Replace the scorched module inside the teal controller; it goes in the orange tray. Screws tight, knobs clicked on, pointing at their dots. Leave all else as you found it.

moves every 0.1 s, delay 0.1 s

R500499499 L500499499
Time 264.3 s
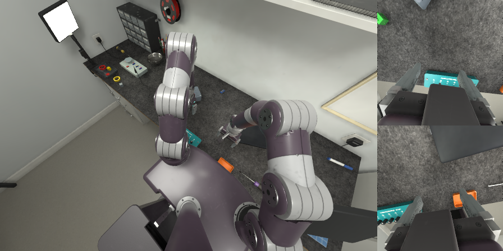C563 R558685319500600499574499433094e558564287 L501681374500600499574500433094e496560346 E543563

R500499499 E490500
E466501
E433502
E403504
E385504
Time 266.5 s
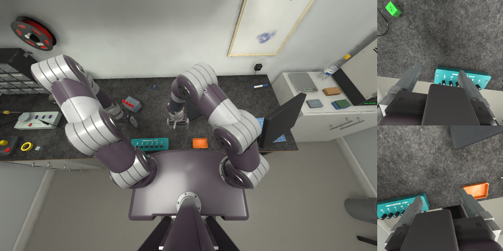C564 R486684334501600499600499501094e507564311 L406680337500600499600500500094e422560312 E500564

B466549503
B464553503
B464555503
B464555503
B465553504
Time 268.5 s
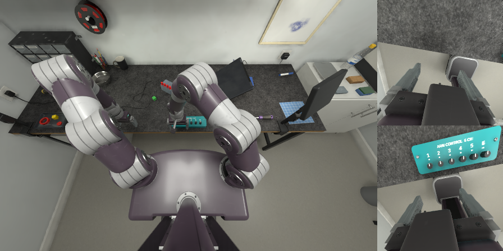C564 R486684335501600499600499501094e508564312 L407681337500600499600500500094e422560313 E500564

R507502506501489505488 L521501503500512500491
R513504512501477509475 L541503507500524500482
R517504514502473510500 L549503510501528500500
R517504514503473510488 L550504510501529500491
R516504514505473510500 L549504509500529500500
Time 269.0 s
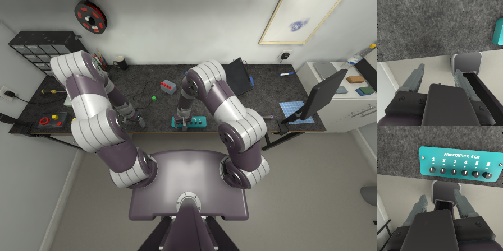C564 R492686341486599499592513538057e516566317 L426683341500600500592500461067e434560318 E500564

R515503513506474511488 L548504508500528499491
R515503513506474510500 L548504508501528499500
R516504514508474510487 L549504508501529499491
R516504514509474510500 L549504509500529499500
R516503513510474510488 L549504509500528500491
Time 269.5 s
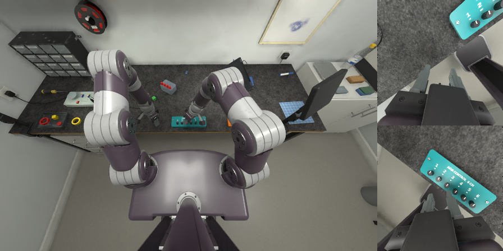C564 R500689349466594499558522579032e531573318 L452685346499600499558500419049e452562323 E500564

R516503513511475510500 L549504510501528500500
R516503514512475511489 L549504509501529499491
R515504514513476510500 L547505509500528499500
R515506513513477510492 L543509508500525499500
R513513511512481508500 L529517505500516499500
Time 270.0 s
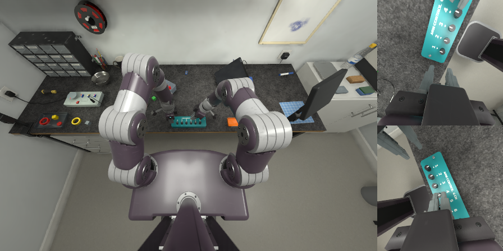C564 R508692357448585498512509599000e543584320 L477689351499600500510500401031e470567326 E500564

R509521508510486506500 L514523502500508499500
R504523505506492504500 L505516501
R501521501 L501505500501501499500
R500516499
R500510498
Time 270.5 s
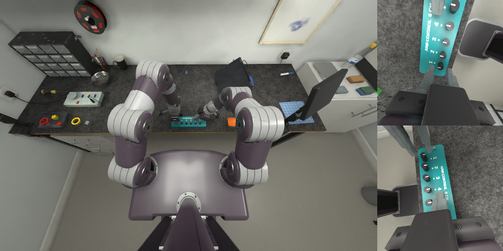C564 R511703359442581498497500600000e546597324 L481696352499600500503500400031e473573328 E500564

R500507498
R500508499
hold
hold
hold
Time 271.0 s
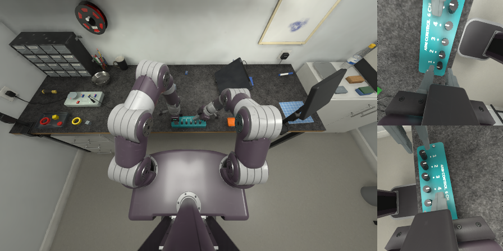C564 R511704360441581499497500600000e547598325 L481696353500600500503500400031e473574329 E500564

hold
L501511501
L503522501500501500500
L502519501
L501509501
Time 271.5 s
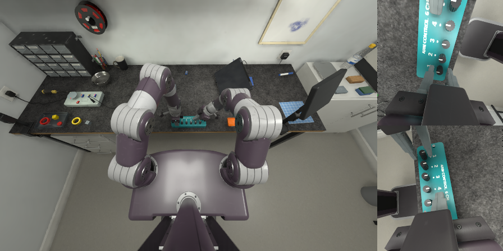C564 R511704360441581499497500600000e547598325 L481703353499600500502500400031e474579331 E500564

L500503500
hold
hold
L501500500500500500469
hold
L500500500
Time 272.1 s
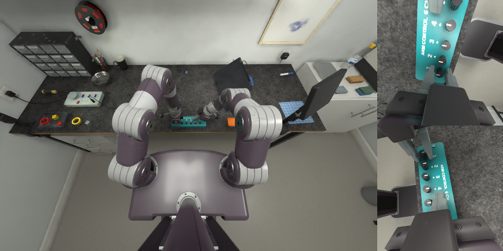C564 R511704360441581499497500600000e547598325 L482703353499600500502500400016e475580332 E500564

hold
L500499500
L500496500
L500491500
L500483502
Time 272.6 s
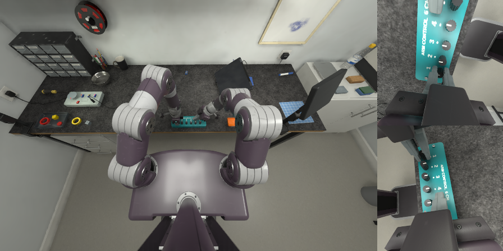C564 R511704360441581498497500600000e547598325 L482702353500600500502500400016e474579331 E500564

L500479506
L500486522
L500496537
L500502546
L500505545
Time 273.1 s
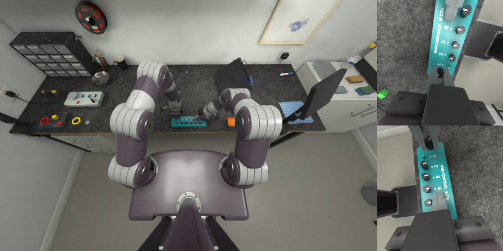C564 R511704360441581499498500600000e547598325 L482696365500600499502499400016e472579334 E500564

L499513537
L500523527
L500530515
L500530505
L500522500
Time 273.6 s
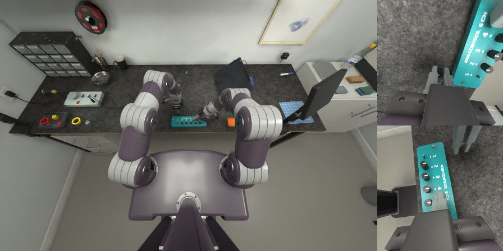C564 R511704360441581498498500600000e547598325 L481707379499600499502499400016e471596339 E500564

L501513499501500500514
L501505500
hold
hold
L500497500
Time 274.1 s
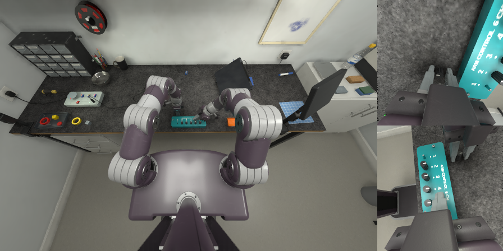C564 R511704360441581499498500600000e547598325 L481712380500600500502500400030e472598340 E500564

L500480500
L501463497
L504462487
L508471475
L512485465
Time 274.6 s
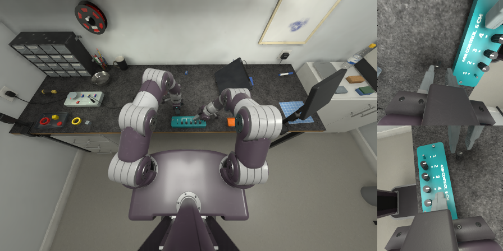C564 R511704360441581498497500600000e547598325 L483698376500600501502501400030e473582335 E500564

L514497459
L515502456
L513502459
L508501475
L503500492
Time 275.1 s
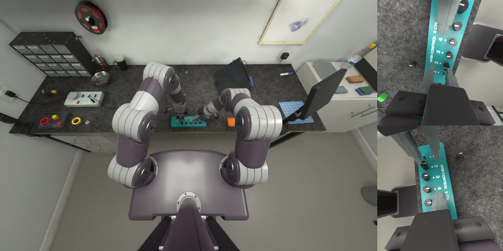C564 R511704361441581499497500600000e547598325 L489696354499600501502501400030e479575328 E500564

L501500499
hold
hold
hold
hold
L500511500
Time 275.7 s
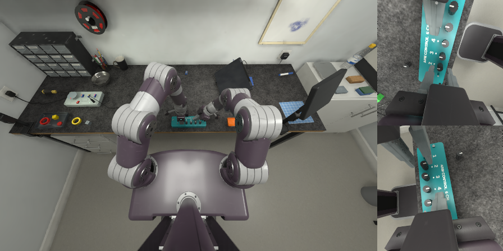C564 R511704360441581499497500600000e547598325 L490696353499600500502500400030e479575328 E500564

L500520499500500499500
L500517500
L500509500
L501504500
hold
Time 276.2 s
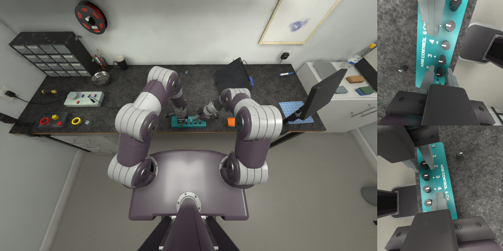C564 R511704360441581499497500600000e547598325 L490703353500600500502500400030e480581330 E500564

hold
L499500500500500500470
hold
hold
hold
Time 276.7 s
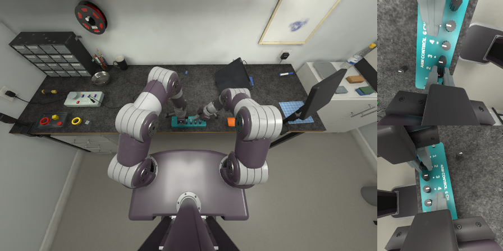C564 R511704360441581499498500600000e547598325 L490703353500600500502500400016e480581330 E500564

L500499500
L500496500
L500491500
L500484501
L500479505
L500486521
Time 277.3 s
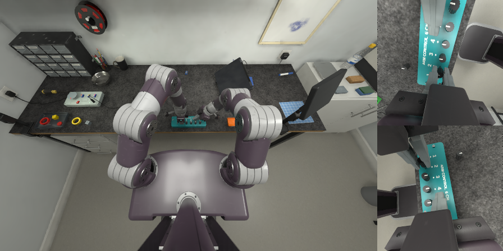C564 R511704360441581499498500600000e547598325 L490697354500600501502501400016e479576328 E500564

L500496538
L500502546
L499505545
L499514537
L500523527
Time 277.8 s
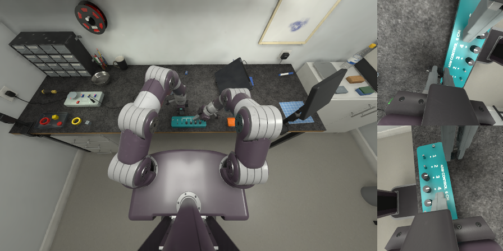C564 R511704360441581499498500600000e547598325 L490699375500600499502499400016e476587336 E500564

L501529515
L500531505
L500523500
L500512499501500500514
L501505499
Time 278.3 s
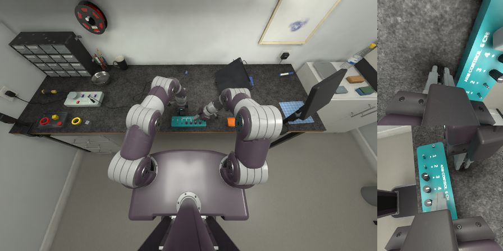C564 R511704360441581499498500600000e547598325 L490712379500600500502500400030e476599339 E500564

hold
hold
L500497500
L500480500
L500463498
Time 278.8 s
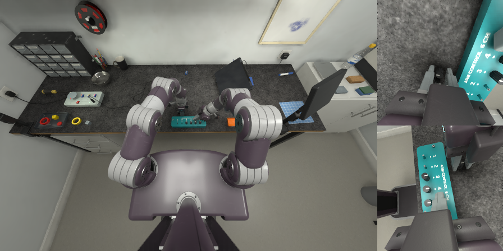C564 R511704360441581498498500600000e547598325 L490708379500600500502500400030e476596338 E500564

L504462488
L508471475
R500508499 L512485464
L514496458
L514501457
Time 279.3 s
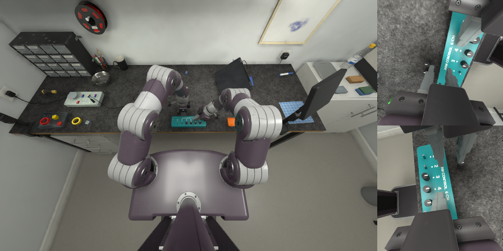C564 R511704361441581499497500600000e547598325 L494696365500600501502501400030e480579331 E500564

L513502459
L508502474
L503501491
hold
hold
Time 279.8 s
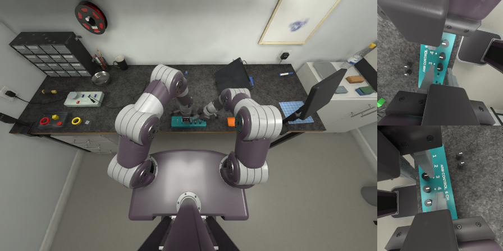C564 R511704360441581499497500600000e547598325 L498696353500600501502501400030e484576326 E500564

hold
hold
L500500500
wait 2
L500511500
L500520500
L500517500
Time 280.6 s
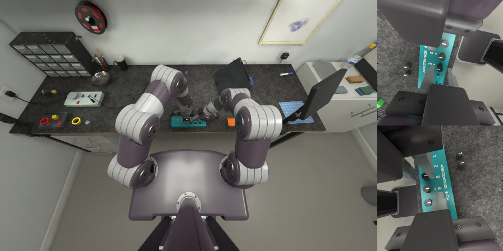C564 R511704360441581499497500600000e547598325 L498700353500600500502500400030e485580328 E500564

L500509500500500500500
L500504501
hold
L500500500
L500500500500500500470
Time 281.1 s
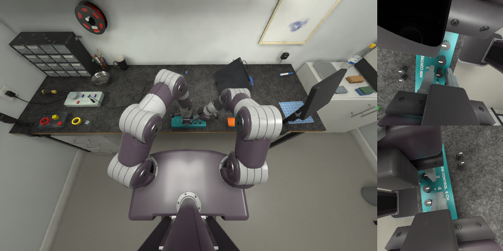C564 R511704360441581499498500600000e547598325 L498703353500600500502500400030e485582329 E500564

hold
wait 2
L500499500
L500496500
L500491500
L500484501
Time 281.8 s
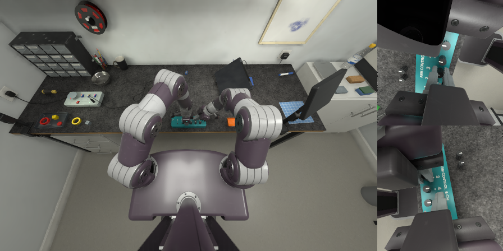C564 R511704360441581498497500600000e547598325 L498702353500600500502500400016e485581328 E500564

L500480506
L500486522
L500496538
L499502545
L499506545
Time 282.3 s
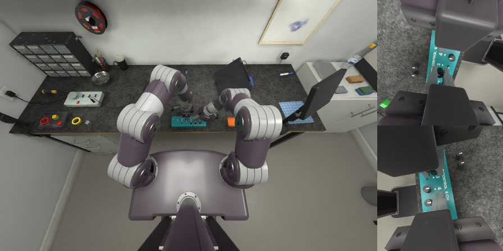C564 R511704360441581499498500600000e547598325 L498696365500600499502499400016e482582331 E500564

L500514537
L500523527
L500529514
L500531505
L500523501
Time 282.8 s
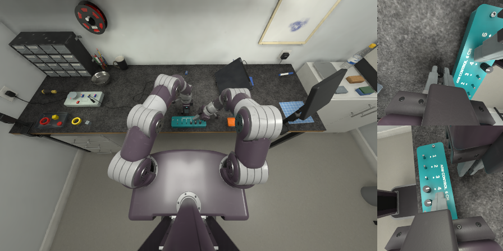C564 R511704360441581498498500600000e547598325 L498707379500600499502499400016e481599337 E500564

L501513500501500500514
L501505499
hold
hold
L500498500
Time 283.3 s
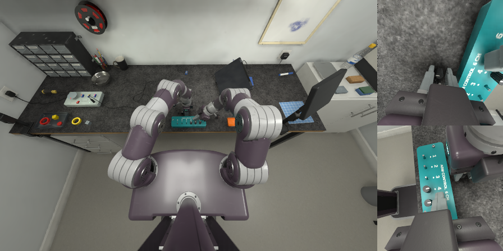C564 R511704360441581499498500600000e547598325 L498712379500600500502500400030e481602338 E500564

L500486500
L500472500
L500467500
L500470500
L500481500
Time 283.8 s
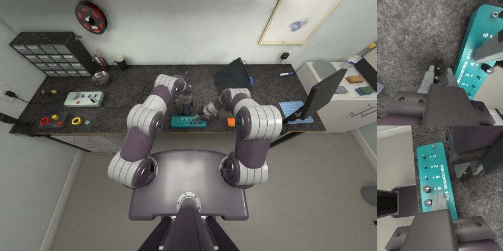C564 R511704360441581499498500600000e547598325 L498700379500600501502501400030e481590336 E500564

hold
hold
L500500501
hold
hold
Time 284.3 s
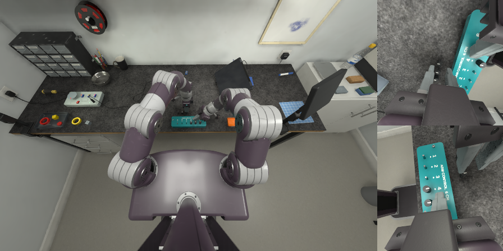C564 R511704360441581499498500600000e547598325 L498697379500600500502500400030e481589335 E500564

hold
R500499499 L497497485499500487489
R500488499500500498510 L493494471499500474479
R501475497500500495507 L490490467501500471500
R503470494500500491500 L489490467501500471492e460492492
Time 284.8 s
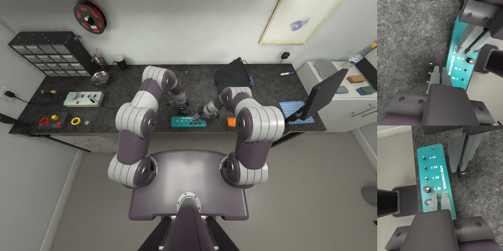C564 R511699359444583498498500600004e546592321 L496695368529596499501499400008e469581332 E500564

R507481492500500487506 L491499471501500474500e464507496
R510495493500500484513 L494509478501500479500e471519501
R511502493500500483500 L497518488501500488500
R512504493500500482506 L499522496500500495500
R512504492500500481500 L500517498
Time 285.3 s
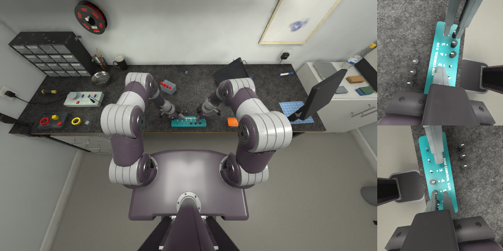C564 R517695356470595499498500600023e540581320 L493701359557582500501500400000e458590332 E500564

R512503492500500482507 L500510499
R511503491500500482500 L499508499
R510503492500500483500 L499509499
R506502497500500489500 L499510499
hold
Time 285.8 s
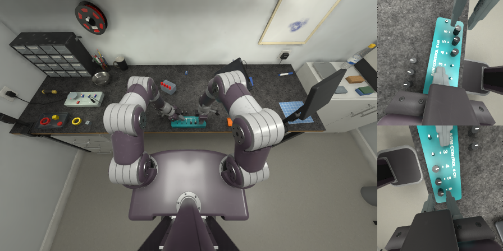C564 R522697353499600500498500600030e532578323 L493704361558581501501500400000e457593334 E500564

R500500501
hold
hold
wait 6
R498511502
R498521503
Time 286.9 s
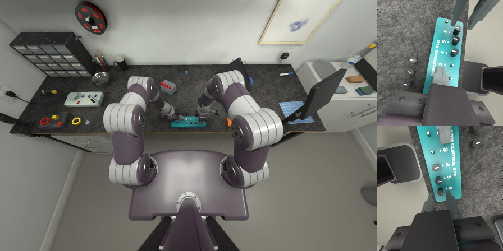C564 R522697353499600500498500600030e531579324 L493704361559581501501500400000e456593334 E500564

R499518502
R499510501501500499500
hold
hold
hold
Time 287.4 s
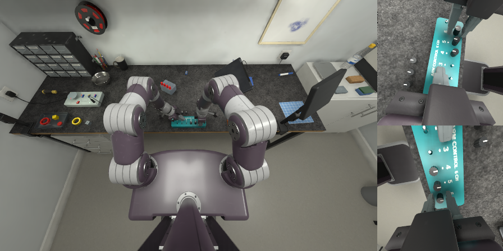C564 R522704354501600500498500600030e530584325 L493704361559581500501500400000e457593334 E500564

R500500501500501500470
hold
hold
hold
hold
R499496501
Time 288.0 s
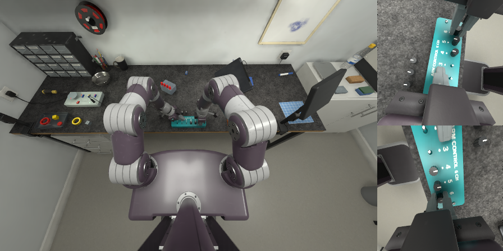C564 R522704354501600500499500600016e530584325 L493704361559581501501500400000e457593334 E500564

R499491501
R500484502
R500480506
R500486521
R500496537
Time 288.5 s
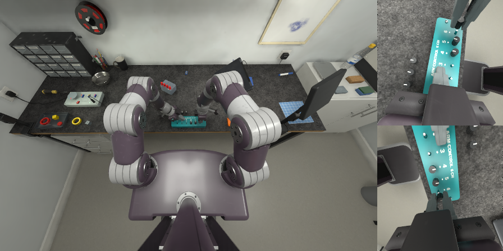C564 R522696358500600501499499600016e531579325 L493703361559581501501500400000e457593334 E500564

R500502545
R500506544
R500514537
R499523527
R499529514
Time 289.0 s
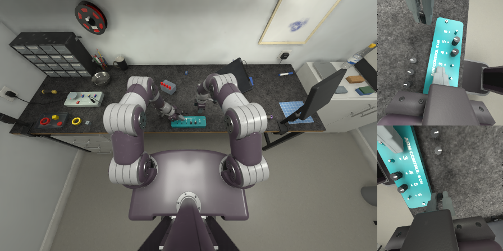C564 R521703378500600499498501600016e532593334 L493704361559581500501500400000e456593334 E500564

R500530504
R500522501
R499513500501500500514
R499506499
hold
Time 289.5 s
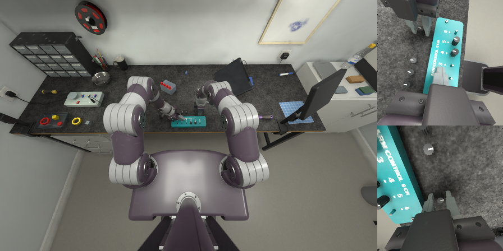C564 R521713380500600500498500600030e532602336 L493704361559581500501500400000e457593334 E500564

hold
R500496501
R500480500
R499464498
R495463487
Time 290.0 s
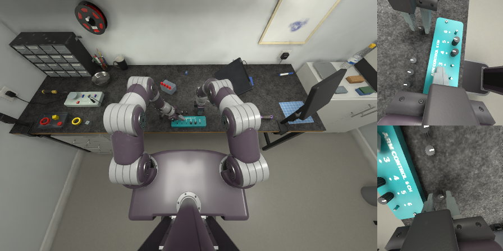C564 R521704379500600501498499600030e532594335 L493704361559581500501500400000e457593334 E500564

R492470475
R489485465
R486497459
R485502457
R486503459
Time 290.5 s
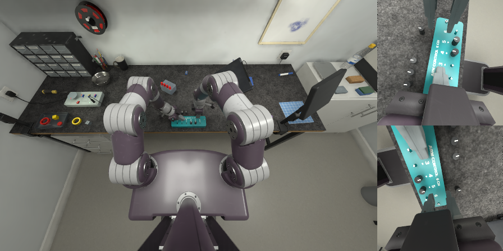C564 R515697360501600501499499600030e528580325 L493704361559581501501500400000e457593334 E500564

R491502474
hold
hold
R500501500499500501500
hold
